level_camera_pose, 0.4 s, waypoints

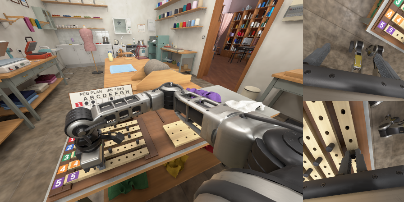R -182 395 187, -1 100 0, 36 0 -93, 12. L -357 257 14, 0 100 0, 81 0 59, 110. Base. Head -36 33. Camera 440, 0 54 84, 100 0 0
R454599297499600500536500407012 L411564253500600500581500559110 B500500500 E500500

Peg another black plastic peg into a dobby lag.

R455599297500600500536500407028 L411564254
